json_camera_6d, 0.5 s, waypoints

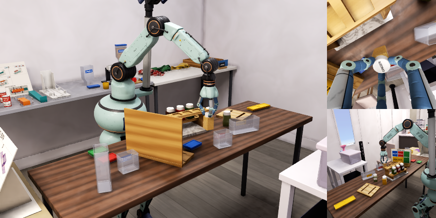R 238 22 1581, 3 95 31, 89 12 -44, 34, tips 0 -25 146, 22 13 146, -21 12 146. Base. Camera 1470, -2 -95 -31
{"arm": {"position": [0.238, 0.022, 1.581], "rotation": [0.453, -0.287, 0.844, 0.891, 0.118, -0.438], "gripper": 0.034, "thumb": [0.000, -0.025, 0.146], "index": [0.022, 0.013, 0.146], "middle": [-0.021, 0.012, 0.146]}, "base": [0.000, 0.000, 0.000]}

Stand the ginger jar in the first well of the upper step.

{"arm": {"position": [0.227, -0.041, 1.584], "rotation": [-0.151, -0.302, 0.941, 0.988, -0.072, 0.136], "gripper": 0.019, "thumb": [0.000, -0.011, 0.140], "index": [0.004, 0.002, 0.137], "middle": [-0.002, 0.002, 0.137]}, "base": [0.000, 0.000, 0.000]}
